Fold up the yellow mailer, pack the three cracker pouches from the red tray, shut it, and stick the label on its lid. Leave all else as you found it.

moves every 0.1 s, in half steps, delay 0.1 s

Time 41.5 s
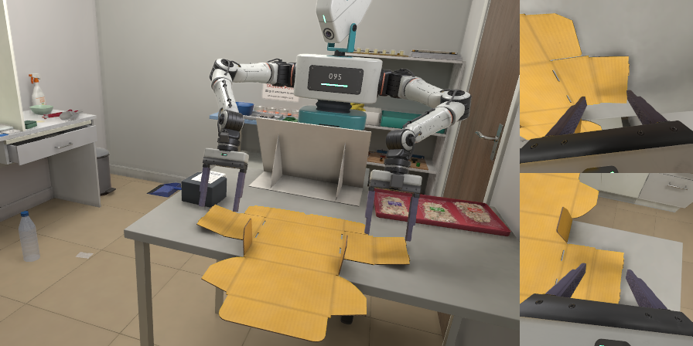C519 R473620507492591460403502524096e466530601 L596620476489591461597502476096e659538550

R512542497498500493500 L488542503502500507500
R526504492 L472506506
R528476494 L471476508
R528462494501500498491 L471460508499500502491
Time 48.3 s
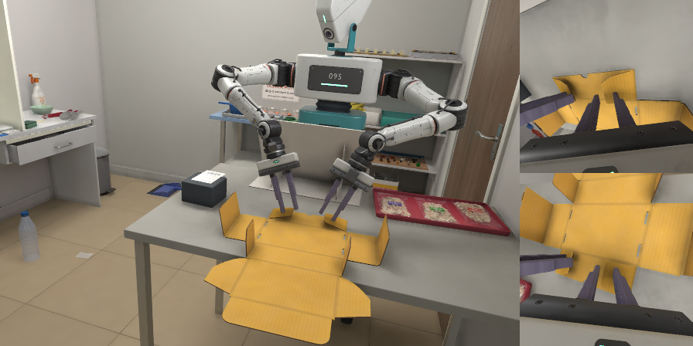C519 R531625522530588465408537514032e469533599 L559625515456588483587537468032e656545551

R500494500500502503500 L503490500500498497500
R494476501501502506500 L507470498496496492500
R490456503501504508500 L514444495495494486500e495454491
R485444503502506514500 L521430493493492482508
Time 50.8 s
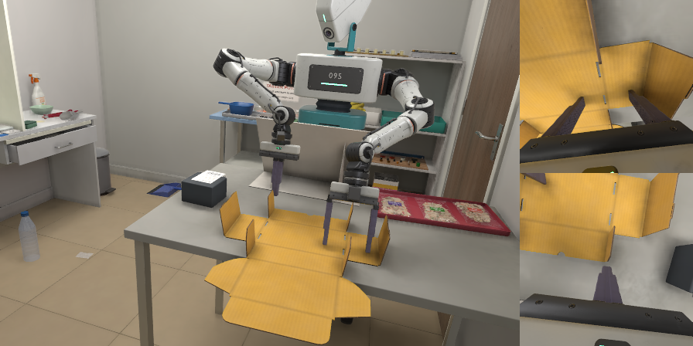C519 R519620543495598480403500525000e471518597 L567629477490591460597500475105e629545549

R493474457503500500500 L503546500
R488468453 L503546500503500500500
R484470445503500500500
R485476441503500500500
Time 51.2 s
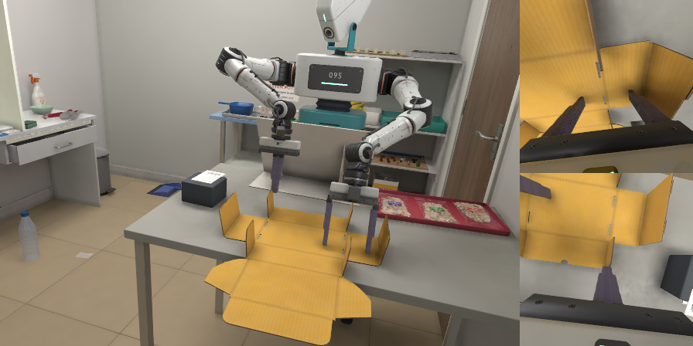C519 R517613535495598482403500525000e473517596 L567629477490591459597500476105e628545549

R485484438503500500500e522500484
R483492434e523506483
R481500433501500498500e527516478
R481510433503500500500e532520479
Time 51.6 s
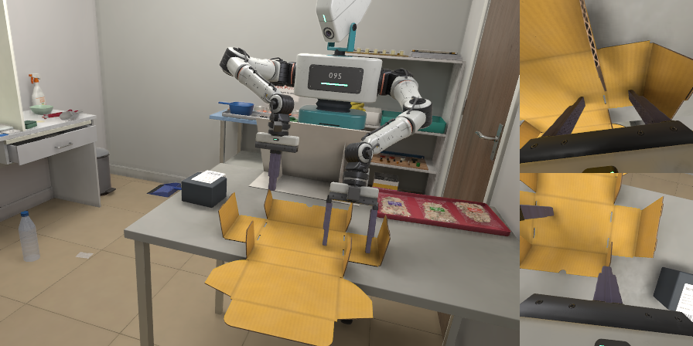C519 R515608525496599484403500525000e477517593 L567629476490590459597500477104e628545549

R482520435503500500500
R484528439
R486534453503500500500
R489534466 L505542504503504500500
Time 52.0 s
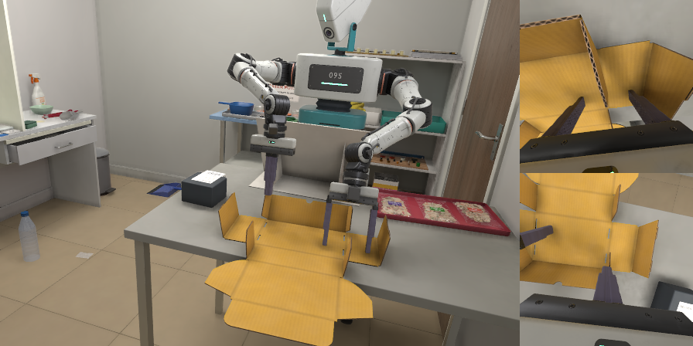C519 R511608511497599485403501525000e487523587 L567629476490590458597500477104e628545549

R492532481 L505528504494504501500
L505510504486504502500
L504498501478504506500e542488495
L504490501471504508500
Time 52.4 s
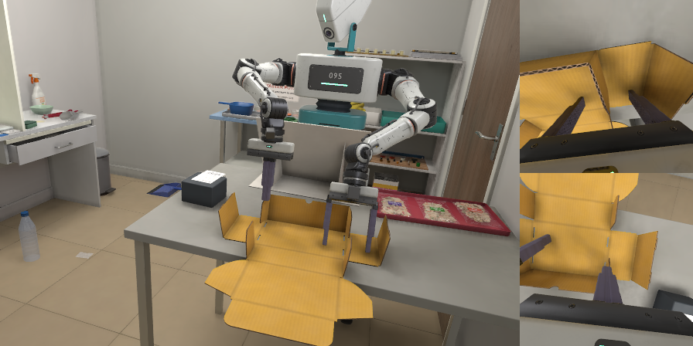C519 R510609507497599485403501526000e489525586 L567629477489587453597500476105e632544548

L501488498468502508500
L496494495468502508500
L494500488478502506500
L493504482490500503500
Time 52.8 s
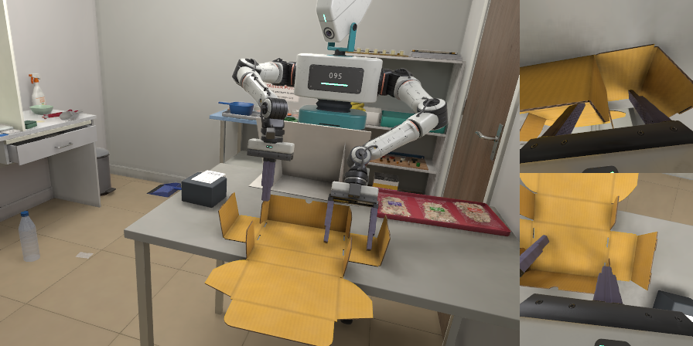C519 R510609507496599484403501525000e489525586 L567627476482572432597500475105e641546548

L495516484
L496530492497500500500
L498544496
R499522504 L499556494
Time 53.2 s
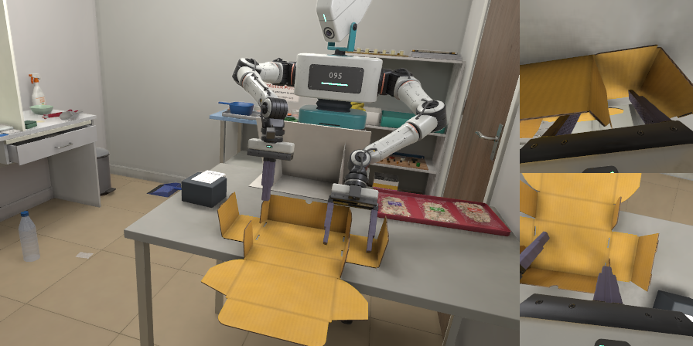C519 R510609507496599484403501525000e489525586 L566627474481571432597501474105e639546549

R496518495499500502500 L502554491
R493510482489500504500 L503550490
R489496466479500507500 L503550490
R486480453471500508500
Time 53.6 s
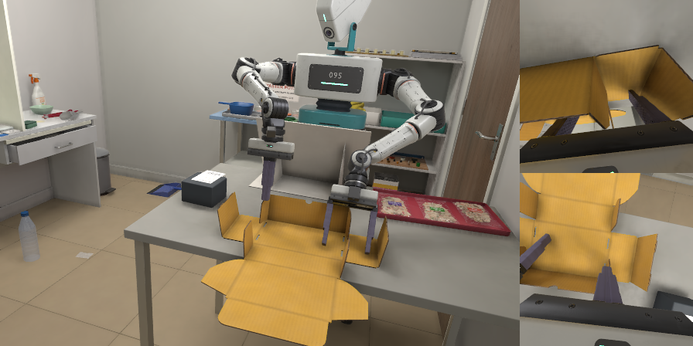C519 R509609505494597478403500526000e486523587 L565628474480572433596500471105e638546548

R486476443467500507500e485476509
R485484438467500507500e498480503
R482496428468500508500e507500498
R481506420467500510500e512518494
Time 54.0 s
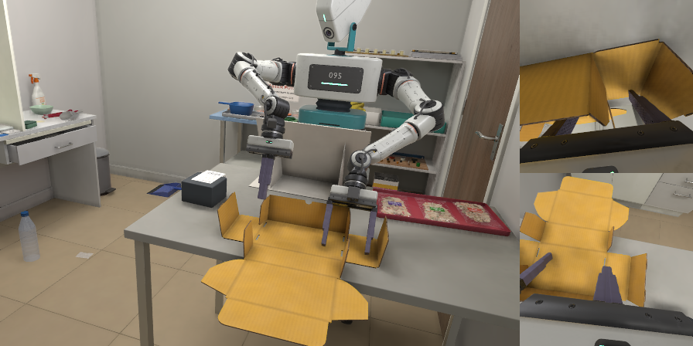C519 R506604495489590457403500526000e485520588 L565628473480572433596499471105e638546548

R479510416465500509500e517524491
R479510416465498509500
R479510416465500509500
R481510417468500508500e530556490
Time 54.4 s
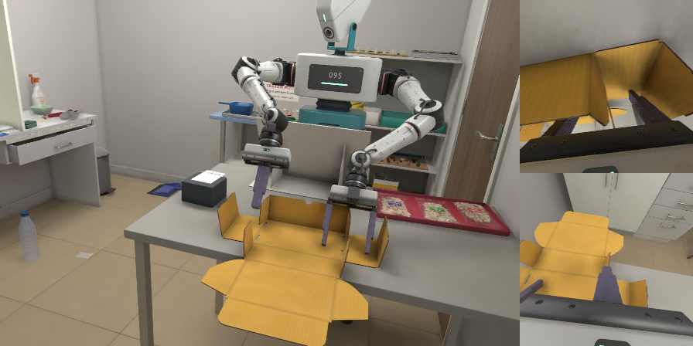C519 R502604477483573434403500525000e491527585 L565628473480572433596499471105e638546549

R486510433474500508500e528552494
R487510452481500505500e524538496
R492506471488500503500e511524499
Re504508498
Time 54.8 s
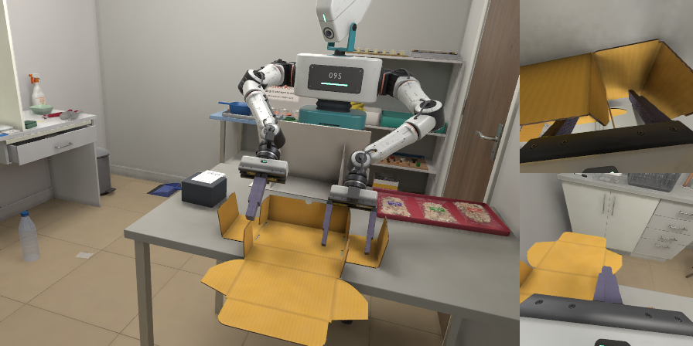C519 R499605465480560422403500525000e495536584 L565628473480572433596499471105e638546548

hold
R499506494
hold
hold
R499508494
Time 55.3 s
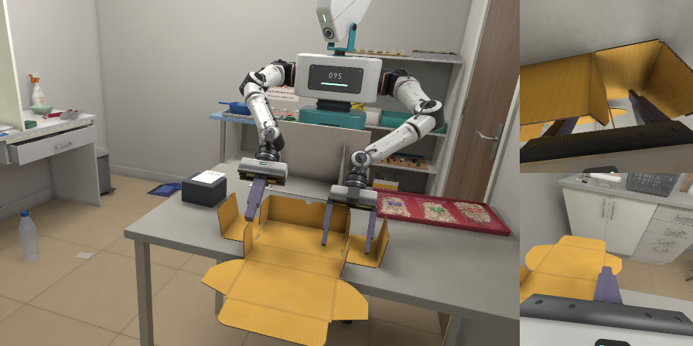C519 R499605464480558421403500525000e496536584 L565628473480572433596499471105e638546548

R499512492
R499514492
hold
hold
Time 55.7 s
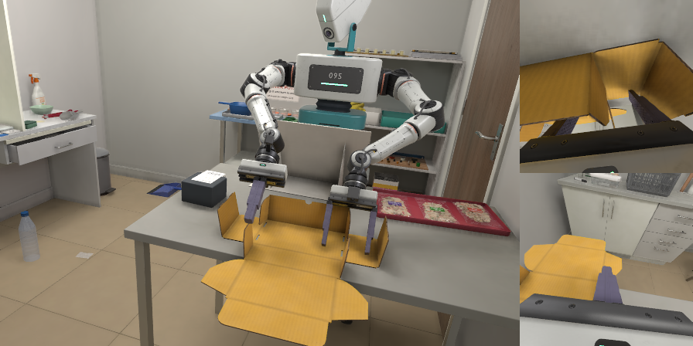C519 R498606464479558421403500525000e497537583 L565628473480572433596499471105e638546548

R503504510508500499500
R506502525516500495500
R507500541523500493500
R510500553531500493500
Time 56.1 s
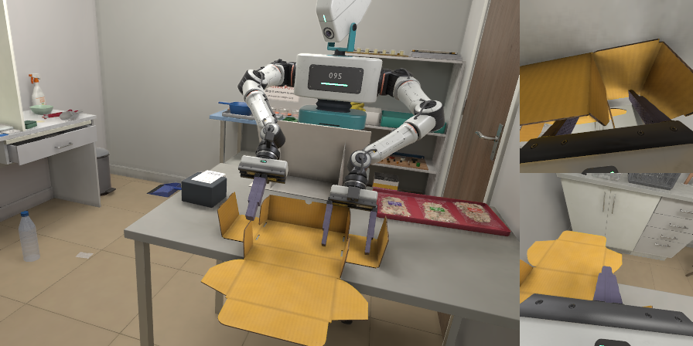C519 R500605470481566428403500525000e492532584 L565628473480572433596499471105e638546548

R512498560535502491500
R516498561535502491500
R515500562535500491500
R515504565535500491500
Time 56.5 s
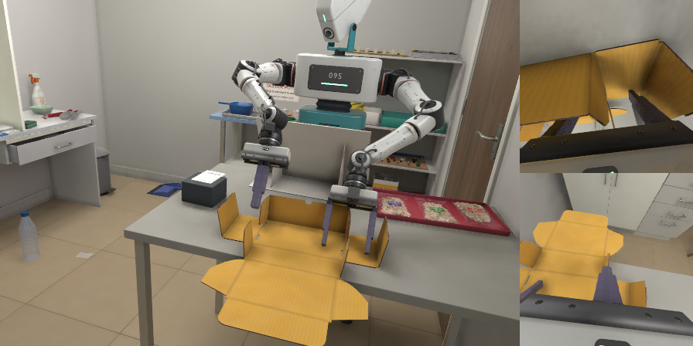C519 R503603484485583446403500526000e487525587 L565628473480572433596499471105e638546548

R517508566536500490500
R517514569536500490500e496484502
R519516570535500491500e495490504
R520520572533500493500e495498504
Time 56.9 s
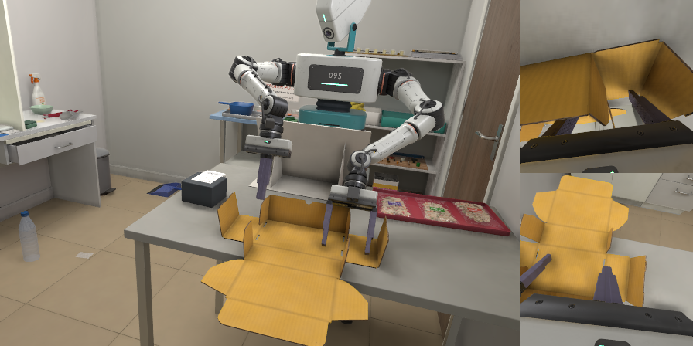C519 R506604498491593465403500526000e485523588 L565628473480572433596499471105e638546548

R518526565531500493500
R512528550525502494500 L508554503495490504500
R506526525516500495500 L508552503500490503500
R500522503507500498500 L508550503504492501500
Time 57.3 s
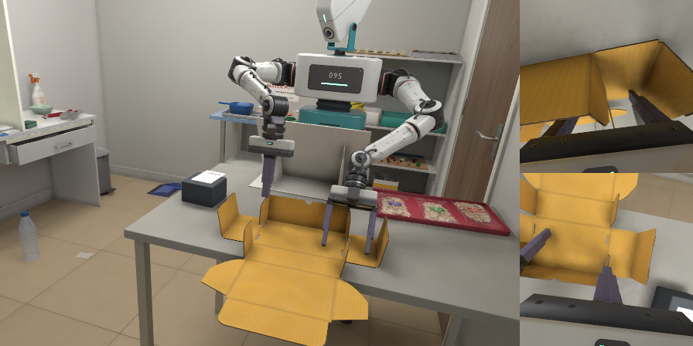C519 R510609511496599485403500526000e485524588 L565628473481574435596500471104e638546548

R499514494 L507548501506494499500
L504548501507496498500
R500510490 L504548501507496498500
R498514483
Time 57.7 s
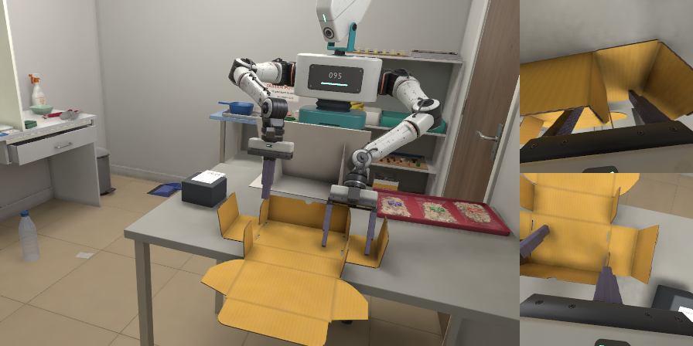C519 R510610511496599485403500526000e485525587 L565629473482576438596500472104e636545548

R494518478
R492520474
R491522473502500501500
R491524475
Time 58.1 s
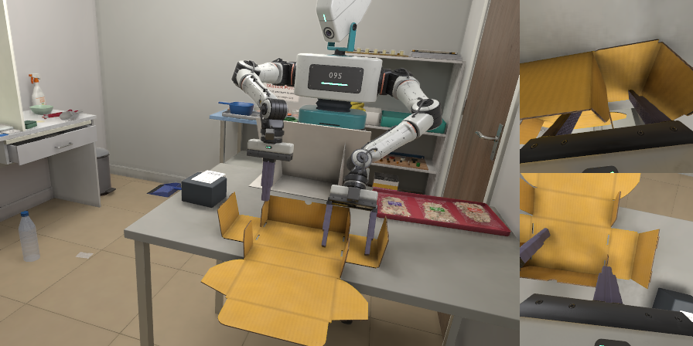C519 R510610508497599486403500526000e488527586 L565629473482576438596500473104e636546548

L506546502498496499500
L506546502492498501500
R499516494500500500500 L506546502490498503500e501524506
L506548502493498502500
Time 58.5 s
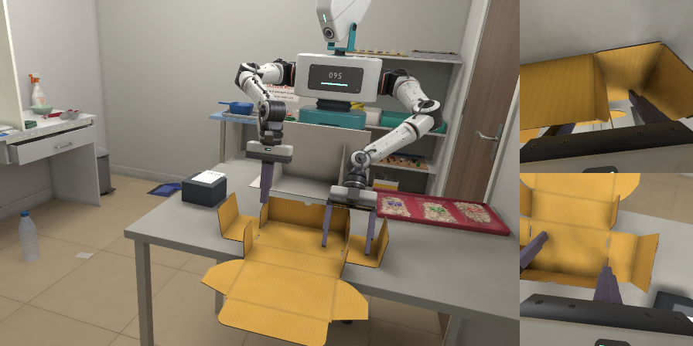C519 R509611506496599486404500526000e491528585 L565628473481571432596500473105e637547549

L506548502496498502500
L505548504496498502500
hold
hold
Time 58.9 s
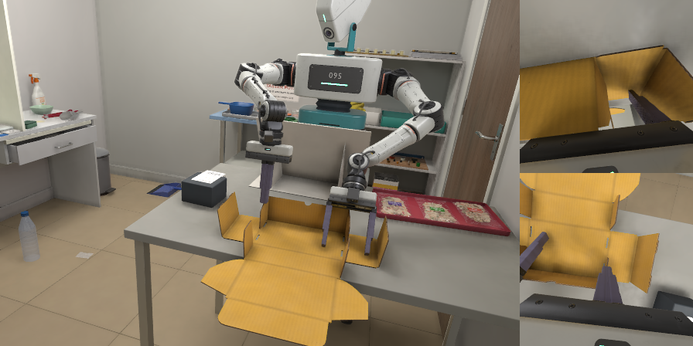C519 R509611506496599486404500526000e491528585 L565628473480568430596500473105e638547549

hold
hold
R494510485493500502500
R492500474485500503500
R488488460477500507500
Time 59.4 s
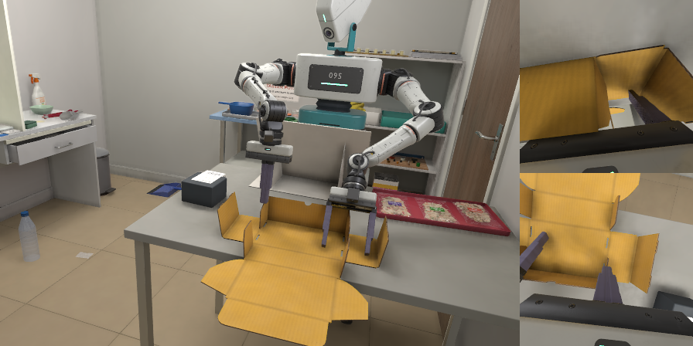C519 R509611506496599484404500526000e490528585 L565628473480568429596500473105e638547549

R485476451470500510500e479472511
R484476442465500509500e483472509
R482484435467500507500
R482496428468500508500
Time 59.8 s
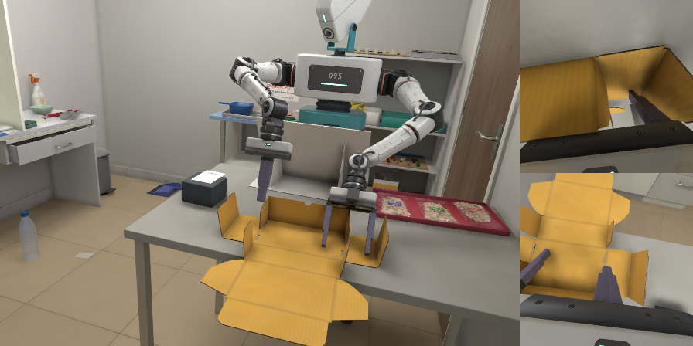C519 R505605495489591460404500526000e485523588 L565628473480568429596500473105e638547549

R481506420467500510500
R479510416465500509500
R478510414465500509500
R478510414465500509500
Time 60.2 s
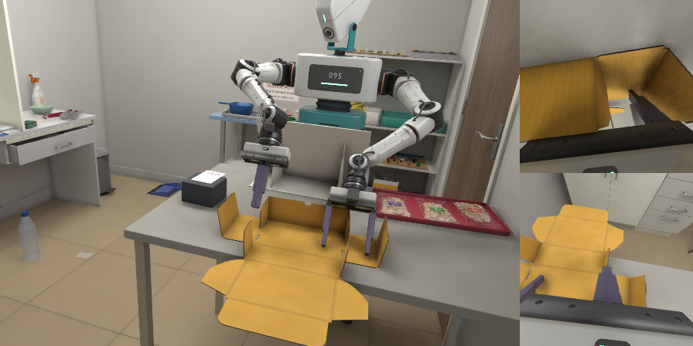C519 R502605481484580442404500526000e488527586 L565628473480568429596500473105e638547549

R480510418467500510500
R484510432474500508500
R488510450481500505500
R492508471489500504500
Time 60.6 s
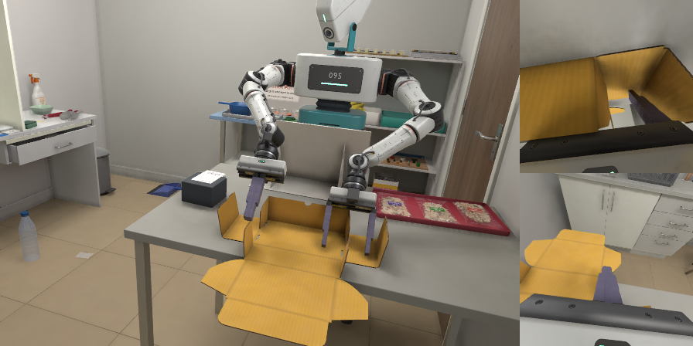C519 R498606465480563425403500526000e496536583 L565628473480568429596500473105e638547549

R497508488496500502500
hold
hold
hold
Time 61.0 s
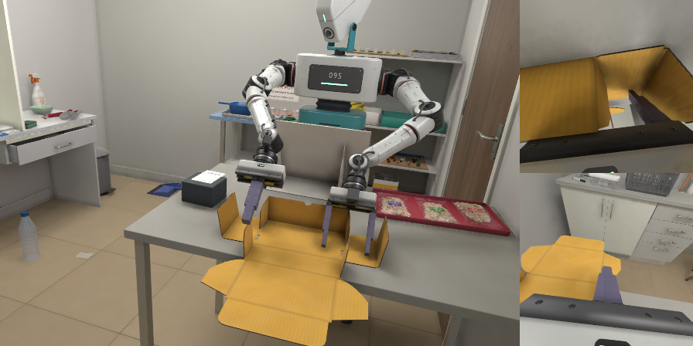C519 R497606462479558422403500526000e498539583 L565628473480568429596500473105e638547549

hold
R499506494e495512504
Re491522505
Re492524507
Re495522506
